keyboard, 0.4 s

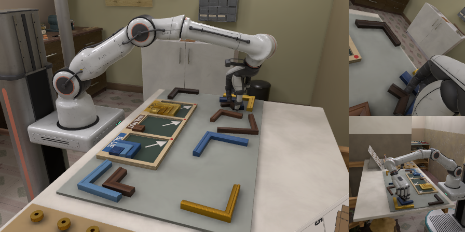R 250 441 1086, -1 100 0, -20 0 98, 30, tips 21 31 177, 21 102 178, 9 62 104, -14 57 92, -30 56 83. Base. Camera 472, 0 42 91, 100 0 0

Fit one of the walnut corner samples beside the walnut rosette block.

> r10 w1 x16 thumb 0 6 -2 index 1 -6 -1 middle 0 0 -5 ring 0 0 -5 little 1 1 -4
